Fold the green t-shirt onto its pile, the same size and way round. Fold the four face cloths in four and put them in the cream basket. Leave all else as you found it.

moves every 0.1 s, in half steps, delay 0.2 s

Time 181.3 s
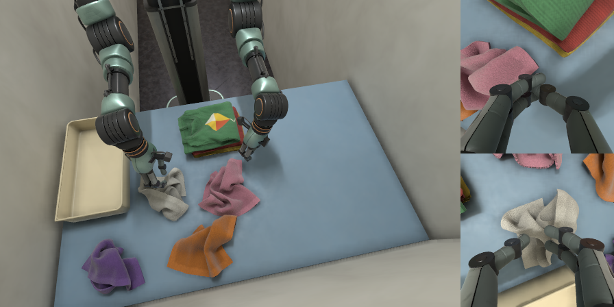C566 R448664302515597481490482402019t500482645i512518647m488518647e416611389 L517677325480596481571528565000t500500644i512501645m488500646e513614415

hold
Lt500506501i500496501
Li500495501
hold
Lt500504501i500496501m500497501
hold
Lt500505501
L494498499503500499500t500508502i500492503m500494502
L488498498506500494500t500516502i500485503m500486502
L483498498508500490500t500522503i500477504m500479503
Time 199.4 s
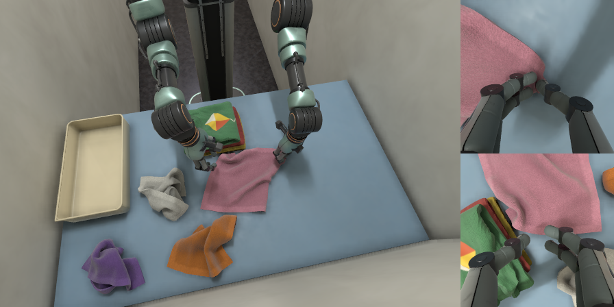C566 R487661316530595499474507404019t500482645i512518647m488518647e449611393 L552685329498600498587502549000t500507647i512492648m488487647e546604406

Lt500490496i500509496m500506498
Lt500489495i500510496m500507498
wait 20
L505498503499500502500
L508490498496500507500
L509482491493500508500
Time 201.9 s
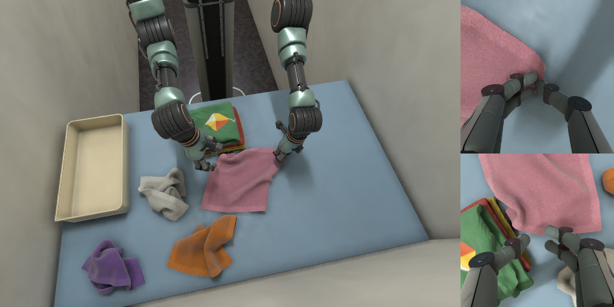C566 R487661316530595499474507404019t500482645i512518647m488518647e449611393 L552685329498600498587502549000t500505646i512492648m488489646e546604406

L508476489493500508500
L506476489493500508500
L508476490492500507500
L508478490492500507500m500502499
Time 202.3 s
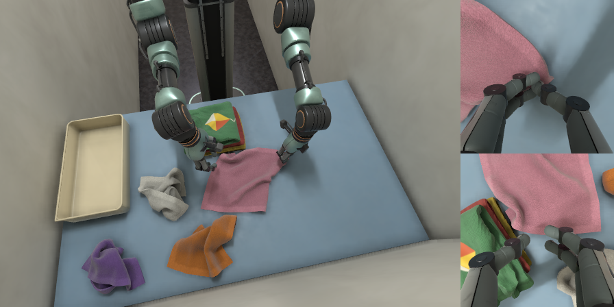C566 R487661315530595499474507404019t500482645i512518647m488518647e449611393 L553682326493600494587509549000t500501644i512495647m488492646e548605407

L508480490493500508500
L504486493
Lt500497498
hold
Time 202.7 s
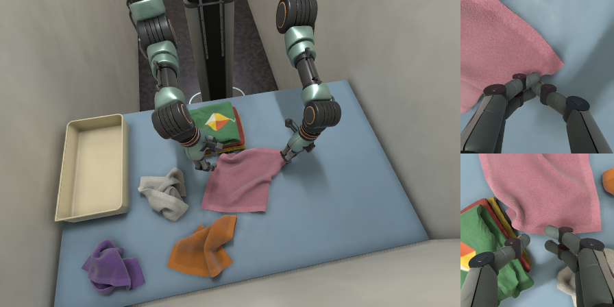C566 R487661316530595499474507404019t500482645i512518647m488518647e449611393 L555678324487599489586516548000t500501644i512495647m488492645e550606408

Lt500499499i500505498m500500499
Lt500501500i500503499m500499501
hold
L500498504t500503500i500500499m500497501
L497498505501500498500t500513502i500489501m500490501
L496498507502500496500t500521501i500479500m500481500
L496498507505500496500t500525501i500475500m500480500
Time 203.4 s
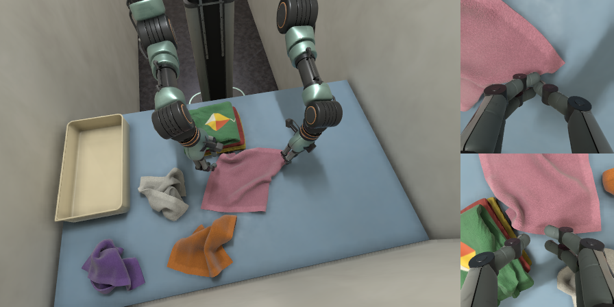C566 R487661316530595499474507404019t500482645i512518647m488518647e449611393 L555678324487599489586516548000t500503644i512496647m488491646e550606408

L496498507505500496500t500519500m500485500
L495496504503500495500
L494498506502500496500
L496498507504500497500
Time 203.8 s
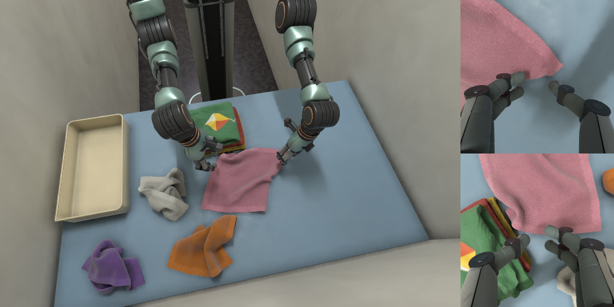C566 R487661316530595499474507404019t500482645i512518647m488518647e449611393 L554678325490599492586513549037t500527646i512474647m488472646e549605407

L498500508505500496500
L496498507503500495500
L496498507503500495500
L496500507503500495500
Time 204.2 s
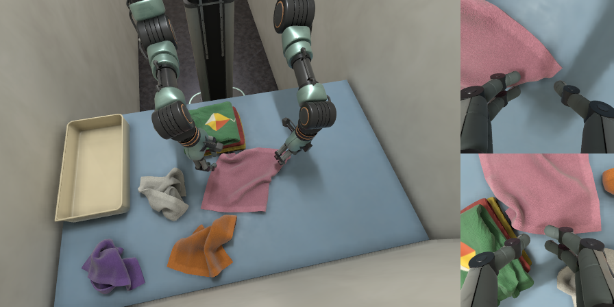C566 R487661316530595499474507404019t500482645i512518647m488518647e449611393 L554678326493600494587509549045t500532646i512469647m488469646e548605407

L498500508504500497500
L498500508504502497500
L499498506503500495500
L496498507503500495500
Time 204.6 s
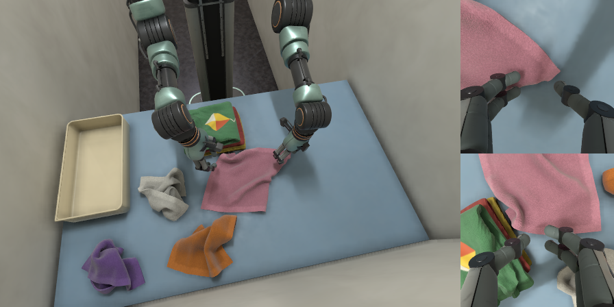C566 R487661316530595499474507404019t500482645i512518647m488518647e449611393 L553678327496600497587505549045t500532646i512469647m488469646e546605407

L498502508
L498508508
L500514509
L500520509
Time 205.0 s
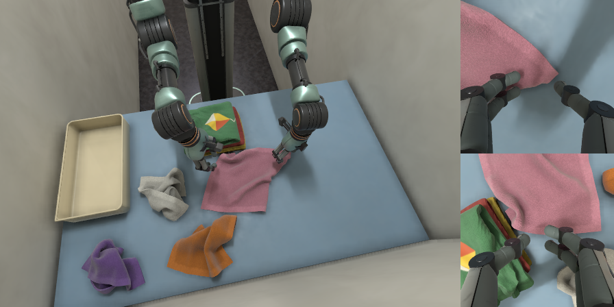C566 R487661316530595499474507404019t500482645i512518647m488518647e449611393 L553679328499600499587502549045t500532646i512469647m488469646e545605407

L500524509
L498526508
L499520506
L500510504
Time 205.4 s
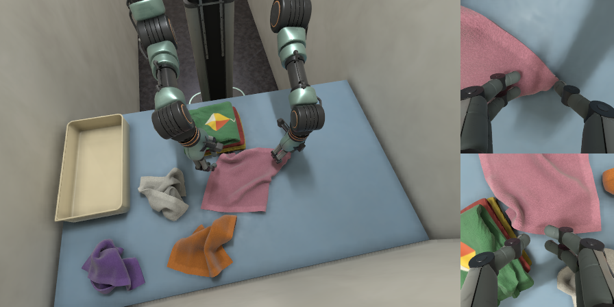C566 R487661316530595499474507404019t500482645i512518647m488518647e449611393 L552683329499600499587501549045t500532646i512469647m488469646e545605407

L500502504
hold
L500502504503500499500
Li500499500
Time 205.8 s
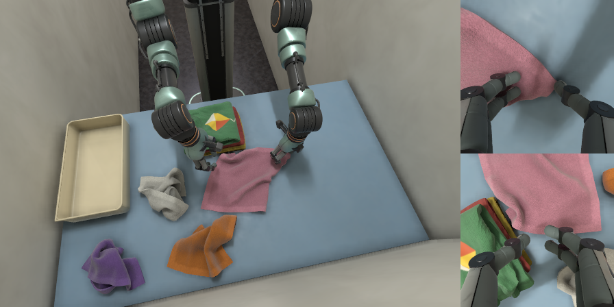C566 R487661316530595499474507404019t500482645i512518647m488518647e449611393 L552686329499600498587502549045t500532646i512470647m488469646e546605407

Lt500501500
hold
Lt500495500i500505500m500504501
hold
hold
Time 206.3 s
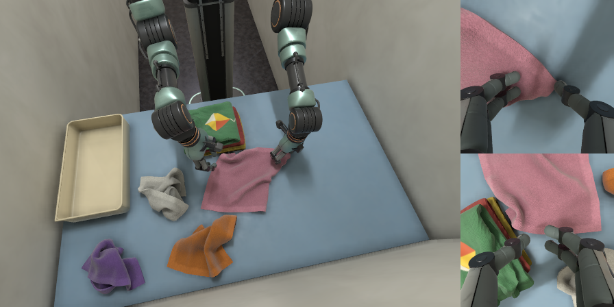C566 R487661316530595499474507404019t500482645i512518647m488518647e449611393 L552686329499600499587501549046t500532646i512469646m488469646e546605406

L500502504t500494500i500505500m500505500
Lt500495500i500505500m500506500
Lt500495500i500505500
Lt500494500i500505500m500506500
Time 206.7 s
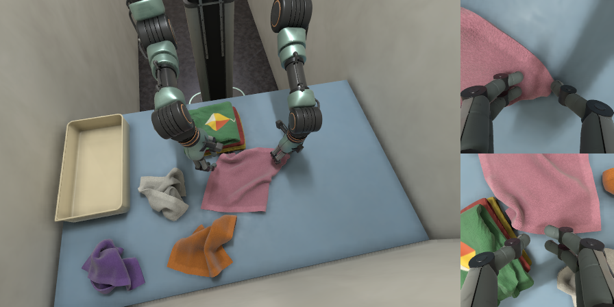C566 R487661316530595499474507404019t500482645i512518647m488518647e449611393 L552686329499600499587501549037t500527646i512474647m488471647e546605406

Lt500495500i500505500m500506500
Lt500495500i500505500
Lt500495500i500505500m500505500
Lt500495500i500505500m500505500
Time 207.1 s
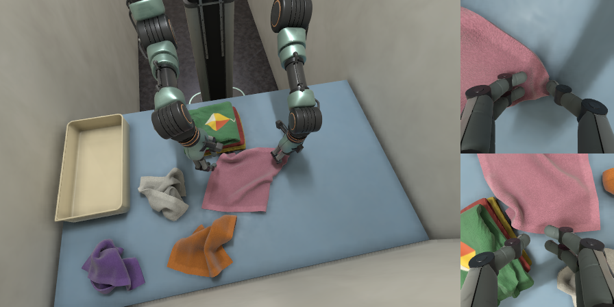C566 R487661316530595499474507404019t500482645i512518647m488518647e449611393 L552686329499600499587501549025t500520646i512479647m488476647e546604406

Lt500495500i500505500m500505500
Lt500495500i500505500m500505500
Lt500495500i500506500m500505500
Lt500495500i500506500m500505500
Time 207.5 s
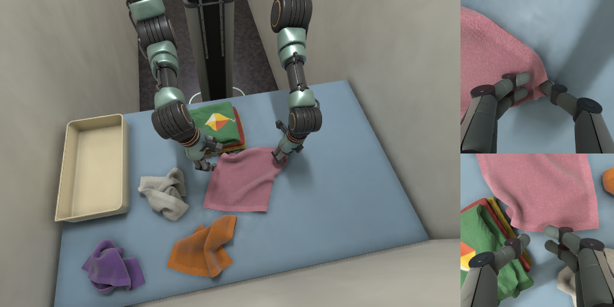C566 R487661316530595499474507404019t500482645i512518647m488518647e449611393 L552686329499600499587501549016t500514646i512484647m488480647e546604406

Lt500494500i500506500m500505500
Lt500494500i500506500m500505500
Lt500494499i500507499m500505500
Lt500493499i500508499m500505500
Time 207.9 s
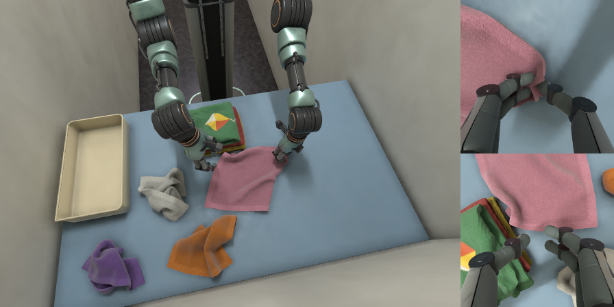C566 R487661316530595499474507404019t500482645i512518647m488518647e449611393 L552686329499600499587501549006t500509646i512489647m488484647e546604406

Lt500498499i500503499m500506500
Lm500506500
Lt500486493i500513494m500510496
Lt500475486i500521490m500518492
Lt500468479i500528485m500524487
hold
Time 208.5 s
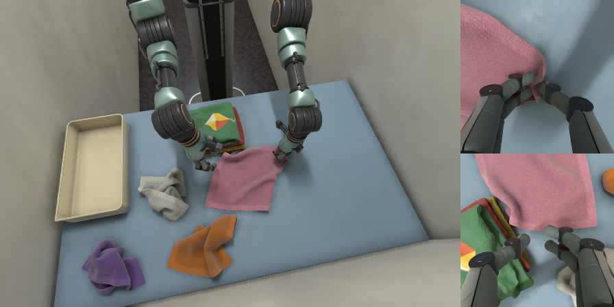C566 R487661316530595499474507404019t500482645i512518647m488518647e449611393 L552685329499600499587501549001t500507646i512490648m488488648e546604406

hold
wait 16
L504494500498500504500
L507486495494500506500
L509480491492500507500
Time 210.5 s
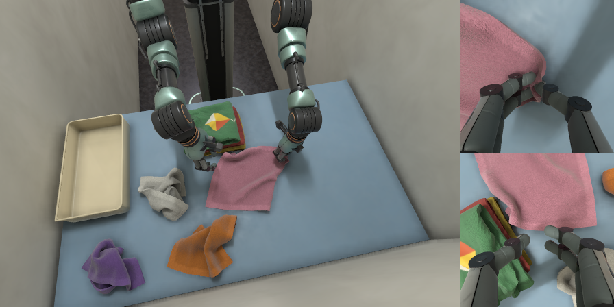C566 R487661316530595499474507404019t500482645i512518647m488518647e449611393 L552685329499600499587502549000t500504645i512490648m488489646e546604406

L508476490493500508500
L506476489493500508500
L507476488493500508500
L508478490493500508500
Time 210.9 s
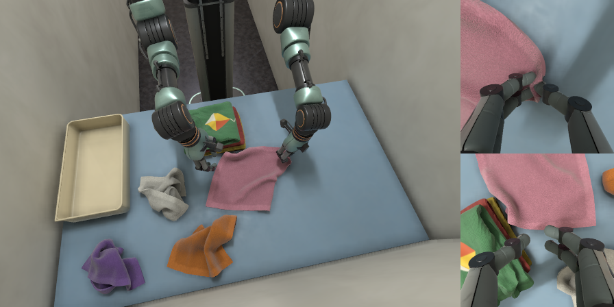C566 R487661316530595499474507404019t500482645i512518647m488518647e449611393 L554682327493600494587509549000t500504645i512491648m488489646e548606408

L508478490493500508500
L505486496494500506500
hold
hold
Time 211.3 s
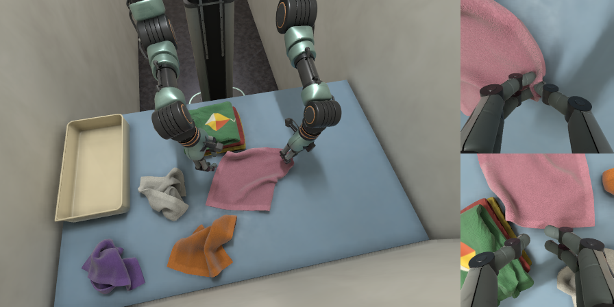C566 R487661316530595499474507404019t500482645i512518647m488518647e449611393 L555678324488599490586516548000t500504645i512490648m488489646e550606408

hold
L488496493498498504500
L477494488493494508500
L472494485492492511500
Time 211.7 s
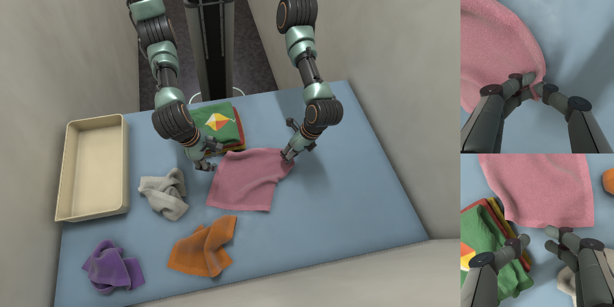C566 R487661316530595499474507404019t500482645i512518647m488518647e449611393 L555677324487599489586517548000t500504645i512490648m488489646e550606408

L472496485492492511500
L473494483492492511500
L474494486494494511500t500472481
L482496490496496507500
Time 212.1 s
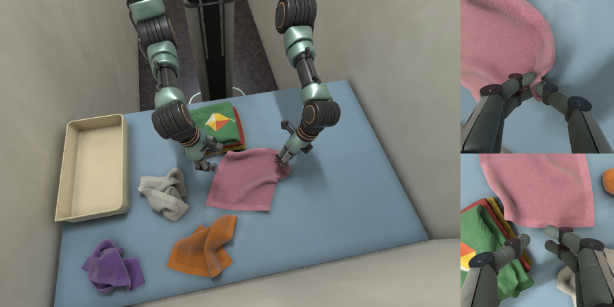C566 R487661316530595499474507404019t500482645i512518647m488518647e449611393 L549677320480597483581526552000t500504645i512490648m488489646e550606408

hold
hold
hold
hold
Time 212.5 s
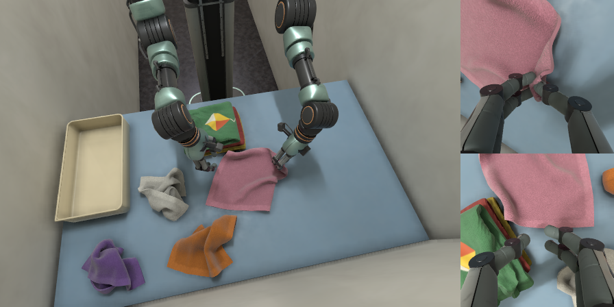C566 R487661316530595499474507404019t500482645i512518647m488518647e449611393 L546676318477595480579530553000t500504645i512491648m488489646e549605407

B501503500
B503513500
B507529500
B511543500
B514552500
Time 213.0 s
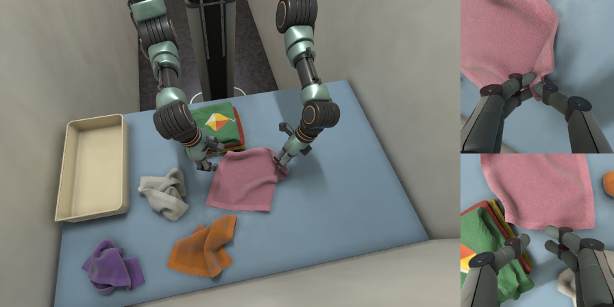C566 R489661315531595499474507404019t500482645i512518647m488518647e451611393 L548676318478595480579530553000t500504645i512491648m488489646e551606407

B515554500
B513550500
B511541500
B507526500
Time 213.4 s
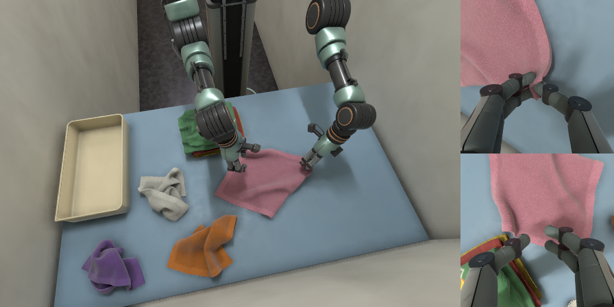C566 R514661315530595499474507404019t500482645i512518647m488518647e472611392 L573677317477595480579531553000t500504645i512491648m488489646e572605407

hold
hold
hold
L496496503
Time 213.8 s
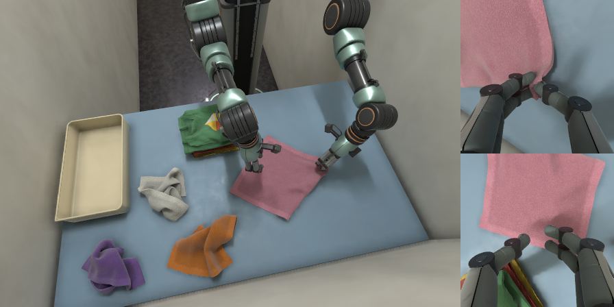C566 R524661314530595499474507404019t500482645i512518647m488518647e485612392 L583677317476595480579531553000t500504645i512491648m488489646e585606406

hold
hold
hold
hold
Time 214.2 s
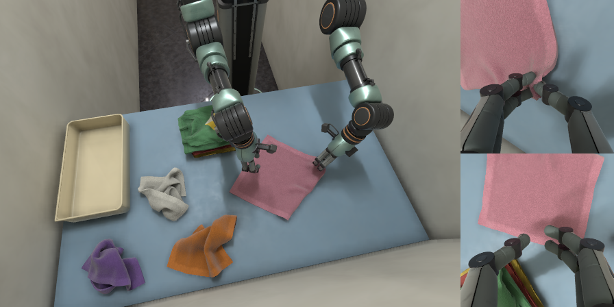C566 R522661314530595499474507404019t500482645i512518647m488518647e484611392 L581676317477595480579530553000t500504645i512491648m488489646e584606406

hold
hold
hold
hold
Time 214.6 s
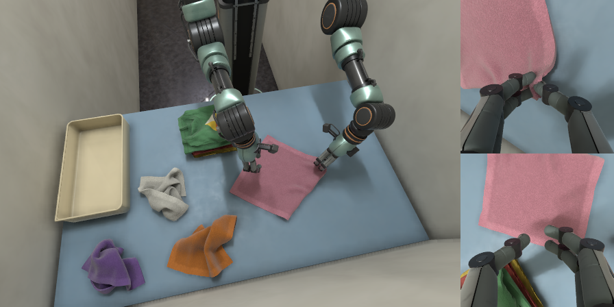C566 R523661314530595499474507404019t500482645i512518647m488518647e484611392 L582676317477595480579530553000t500504645i512491648m488489646e584606406

hold
L504498518503496499500
L506498531505490498500
L508498539505488498500
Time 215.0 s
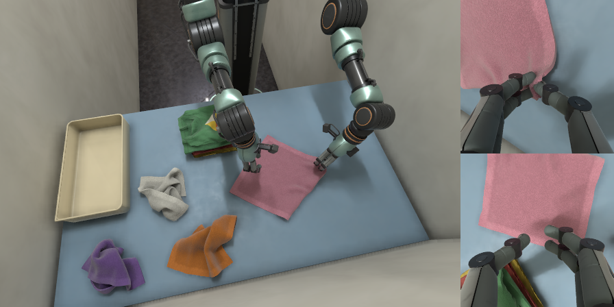C566 R523661314530595499474507404019t500482645i512518647m488518647e484611392 L582676317477595480579530553000t500504645i512491648m488489646e584606406

L508498539505488498500
L512500541505488498500
L512500541505490498500
L512500541505490498500
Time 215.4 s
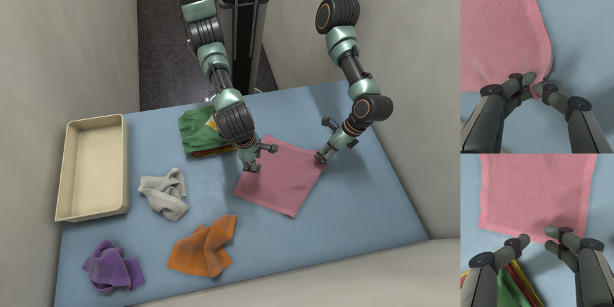C566 R523661314530595499474507404019t500482645i512518647m488518647e484611392 L584676325480596482574527561000t500504645i512491648m488489646e583610413

L512498541506488497500
L513500543506486497500
L513500543505486498500
L513500543505486498500
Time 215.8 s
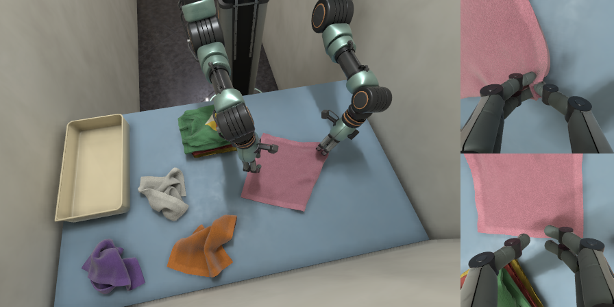C566 R523661314530595499474507404019t500482645i512518647m488518647e484611392 L586677333483597485569523568000t500504645i512491648m488489646e582614420

L514500544505486498500
L514500544506486497500
L515500543506486497500
L516500545505486498500m500522489
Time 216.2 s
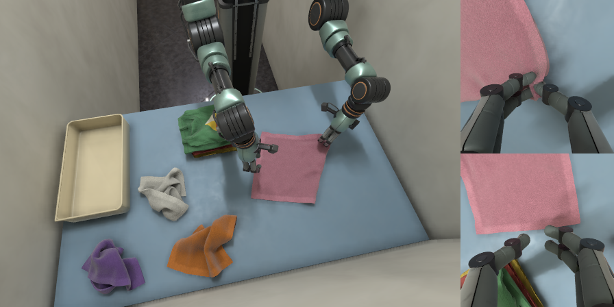C566 R523661314530595499474507404019t500482645i512518647m488518647e484611392 L589677342485598487562519576000t500504645i512491648m488489646e582618427

L516500545505488498500
L511498529
hold
L499498502500498500500
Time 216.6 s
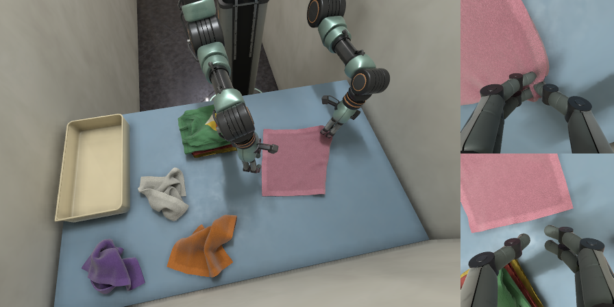C566 R523661314530595499474507404019t500482645i512518647m488518647e484611392 L593677351488599490555515582000t500504645i512491647m488490646e583620435

hold
hold
L499498502
hold
Rt500499500
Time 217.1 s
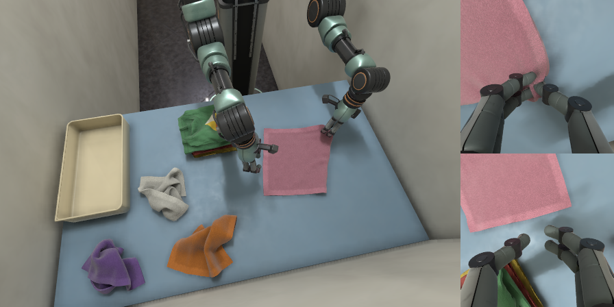C566 R523661314530595499474507404019t500482645i512518647m488518647e484611392 L593677351488599490554515582000t500504645i512491647m488490646e583621436

R502498501497490501500t500491500i500509500m500509500
R505500503496476500500t500487500i500513500m500513500 L499498502496500503500
R510500503495468502500t500488500 L499498502494500503500
R510500503495466502500 L501498503492500502500
R510500503495464502500 L501498503492500502500
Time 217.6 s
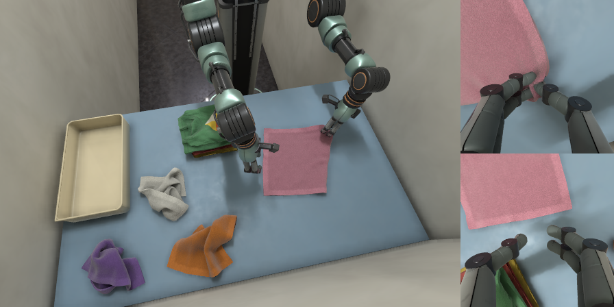C566 R523661314530595500482506402032t500475646i512523647m488524647e485611391 L593677351487599489554516582000t500504645i512491647m488490646e583621436

R507502504493464501500 L501500503492500502500
R507500504493464501500 L501500503494500503500
R508500502493464501500 L501498503494498503500
R510500503495464502500 L499496502494498503500
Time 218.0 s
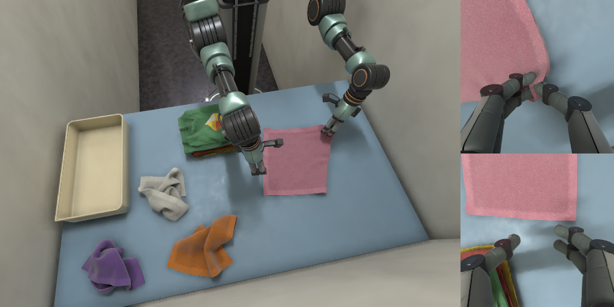C566 R525662315529596503507501400045t500468646i512530647m488530647e487609390 L593677351485597483554522581000t500504645i512491648m488490646e584621439

R510502503494464503500 L499498502494500503500
R510500503494464503500 L501498503492500502500
R508500502493464501500 L501498503491500504500
R507500504493466501500 L500498504494500503500
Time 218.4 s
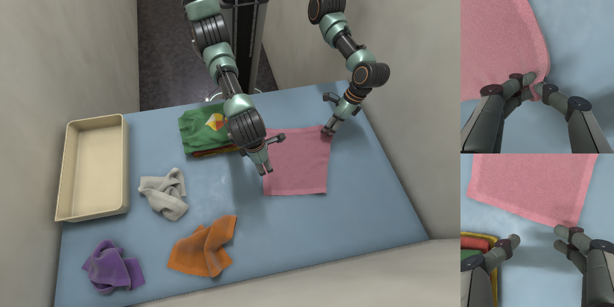C566 R527662315526596506534497406046t500468646i512530647m488531647e489608388 L593677351483596479553527580000t500504645i512491648m488490646e585622442

R509500505493466501500 L498498504494500503500
R510500503495464502500 L499500502492500502500
R508502502495464502500 L499500502492500502500
R505500503495474502500
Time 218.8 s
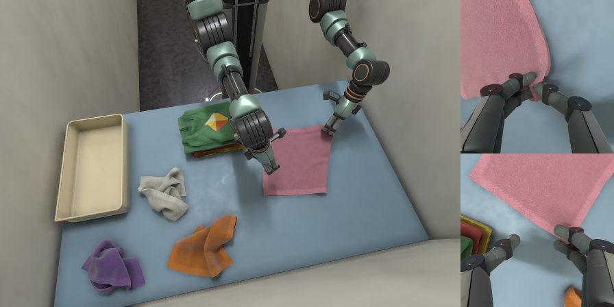C566 R529663315523597508557493418046t500468646i512530647m488531647e491606387 L593677352481595474552533579000t500503645i512491648m488490646e586622445

R501500503497488501500 L499498502499498502500
L499498502499498502500
R499498502
hold
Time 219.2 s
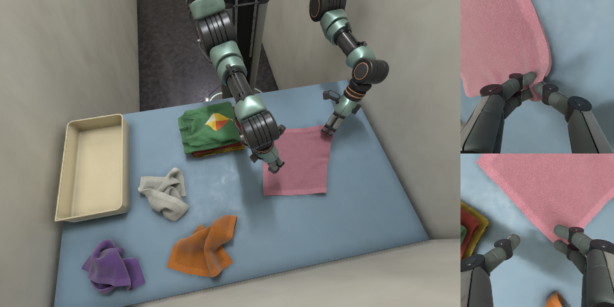C566 R530663316521597509572491431046t500468646i512530647m488531647e492605386 L593678351480593470552536578000t500503645i512491648m488490646e587623447

hold
L500498500
L498498499 B499501500
L497498496 B497502500
L497498494 B496502499
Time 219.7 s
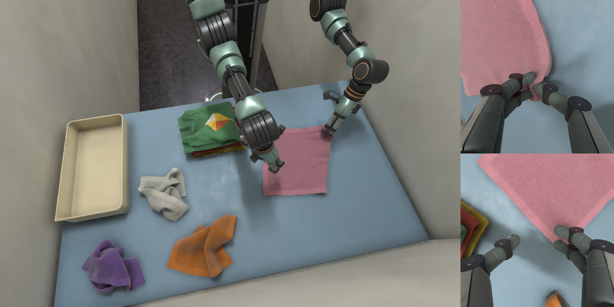C566 R530663316521597509572491431046t500468646i512530647m488531647e492605386 L593678351479593470551536578000t500503645i512491648m488490646e587623447

L498496492 B494503499
L497496489 B493504499
L497498485 B492505499
L495498484 B491505499
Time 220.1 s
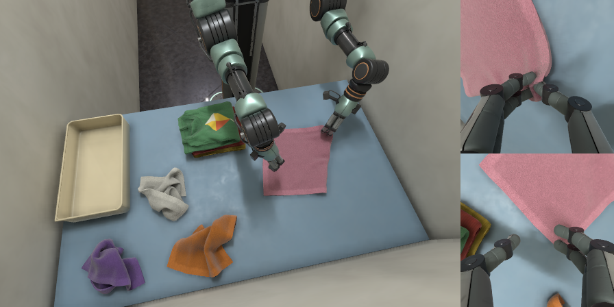C566 R531664318521597509571491431046t500468646i512530647m488531647e493605388 L593678351479593470551536578000t500503645i512491648m488490646e587622447

L494498481 B490505499
L494496478 B489506498
L494498478 B488507498
L495498477 B487507498
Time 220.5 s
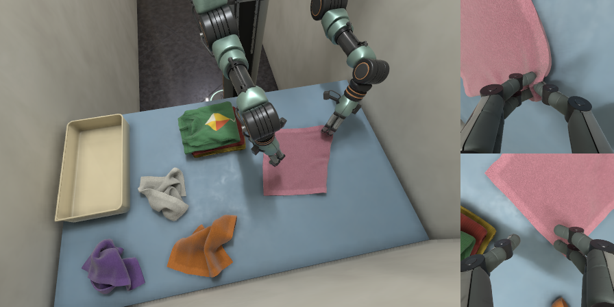C566 R532664322521597509571491430046t500468646i512530647m488531647e494605392 L593678351479593470552536578000t500503645i512491648m488490646e588622447

L495498477500498500500 B487507498
L492496473 B486508498
L492498473 B486508498
L493498471 B485508498
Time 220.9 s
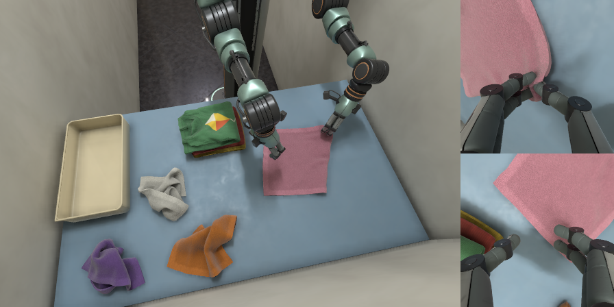C566 R532663328521597509571491430046t500468646i512530647m488531647e495605398 L593678351479593470552536578000t500503645i512491648m488490646e589621447

L493498471498498499500 B485509498
L492496473 B485509498
L494498474 B486508498
L495498472 B486508498
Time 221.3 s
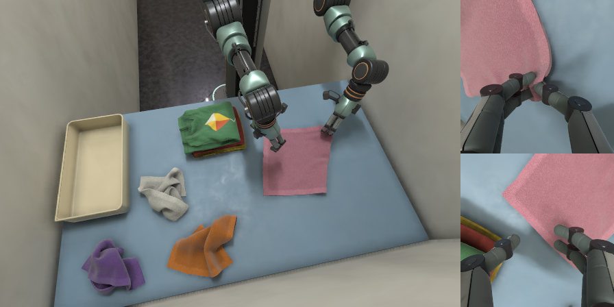C566 R534663335521597509570491429046t500468646i512530647m488531647e497605405 L593678352480593470551536578000t500503645i512491648m488490646e590619447

L492498473 B486508498
L493498476 B486508498
L495496477500498500500 B486507498
L495496477 B487507498
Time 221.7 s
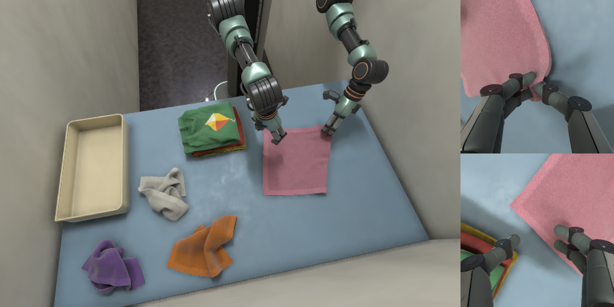C566 R535664341521597509570491429046t500468646i512530647m488531647e499605412 L593678352479593470552536577000t500503645i512491648m488490646e591616448

L494498478 B488507498
L494498478 B489506499
L494498481 B490505499
L495496484 B492505499
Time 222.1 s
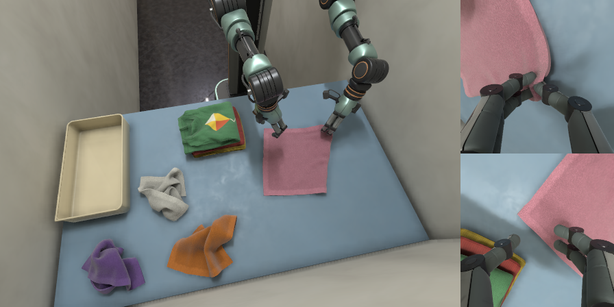C566 R536663348521597509569491429046t500468646i512530647m488531647e500605418 L593678352479593470552536577000t500503645i512491648m488490646e593614448

L495498488 B493505499
L497498489 B493504499
L498498492 B495503499
L498496495 B496502499
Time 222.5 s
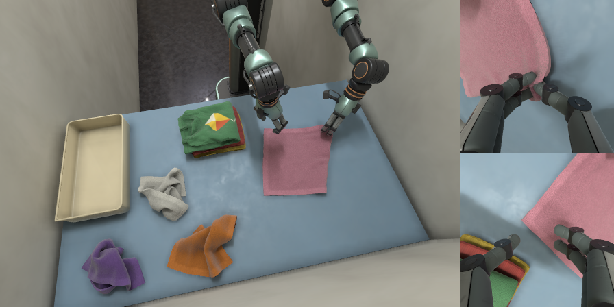C566 R537664351521597509569491428046t500468646i512530647m488531647e501605422 L593678352479593470552536577000t500503645i512491648m488490646e594611448

L497496496
L498498499500498500500
L499498502
hold
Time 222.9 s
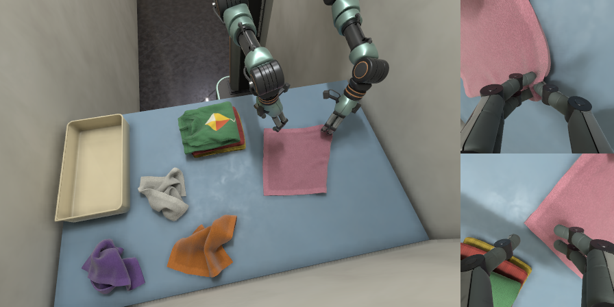C566 R537663353521597508569491428046t500468646i512530647m488531647e502605424 L593677352479593470552536577000t500503645i512491648m488490646e595610448

hold
hold
R503510504499500502500
R505522503498500504500
